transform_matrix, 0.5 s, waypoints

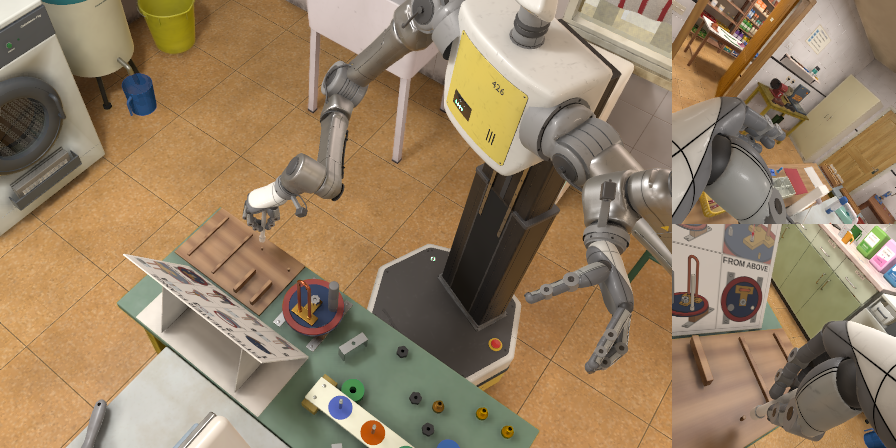R 563 -207 925, 0 0 -100, 87 -49 0, 3, tips 17 41 134, 25 60 132, 6 61 131, -11 44 72. L 398 520 1517, 97 9 -22, 10 -99 5, 104, tips 9 10 133, 25 -112 135, 6 -113 135, -11 -113 131. Base. Camera 890 697 2363, -29 -47 -83, -87 48 3
right matrix: 0.486 0.874 0.005 0.563 0.874 -0.486 0.002 -0.207 0.004 0.003 -1.000 0.925; gripper: 0.003; thumb: 0.017 0.041 0.134; index: 0.025 0.060 0.132; middle: 0.006 0.061 0.131; ring: -0.011 0.044 0.072
left matrix: 0.211 0.102 0.972 0.398 0.067 -0.994 0.090 0.520 0.975 0.046 -0.216 1.517; gripper: 0.104; thumb: 0.009 0.010 0.133; index: 0.025 -0.112 0.135; middle: 0.006 -0.113 0.135; ring: -0.011 -0.113 0.131
base: 0.000 0.000 0.000

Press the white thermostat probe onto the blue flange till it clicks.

right matrix: -0.005 0.997 -0.077 0.538 1.000 0.004 -0.016 -0.066 -0.016 -0.077 -0.997 0.961; gripper: 0.000; thumb: 0.019 0.050 0.131; index: 0.024 0.055 0.131; middle: 0.006 0.056 0.129; ring: -0.011 0.043 0.071
left matrix: 0.210 0.102 0.972 0.398 0.066 -0.994 0.090 0.520 0.976 0.045 -0.215 1.517
